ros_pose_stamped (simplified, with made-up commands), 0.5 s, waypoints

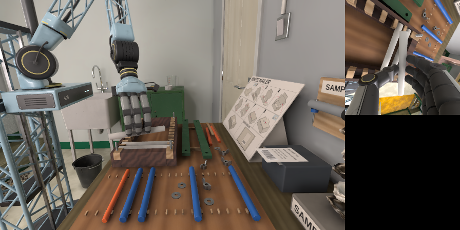R 493 -252 125, 13 -43 -90, 27 -85 45, 14, tips 0 -20 176, 30 17 178, 0 17 178, -30 17 178. Camera 595 -820 322, 3 96 -27, 100 -4 -5
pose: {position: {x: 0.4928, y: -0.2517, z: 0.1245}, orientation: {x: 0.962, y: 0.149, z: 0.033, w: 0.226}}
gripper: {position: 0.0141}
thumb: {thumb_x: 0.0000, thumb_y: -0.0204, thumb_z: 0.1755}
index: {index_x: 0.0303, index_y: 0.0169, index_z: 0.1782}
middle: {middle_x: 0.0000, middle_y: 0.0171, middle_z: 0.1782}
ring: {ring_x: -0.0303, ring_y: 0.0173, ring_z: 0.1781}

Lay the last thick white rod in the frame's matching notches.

pose: {position: {x: 0.5085, y: -0.2164, z: 0.1138}, orientation: {x: 0.961, y: 0.036, z: 0.006, w: 0.276}}
gripper: {position: 0.0000}
thumb: {thumb_x: 0.0000, thumb_y: -0.0120, thumb_z: 0.1722}
index: {index_x: 0.0303, index_y: 0.0129, index_z: 0.1768}
middle: {middle_x: 0.0000, middle_y: 0.0130, middle_z: 0.1767}
ring: {ring_x: -0.0303, ring_y: 0.0128, ring_z: 0.1768}
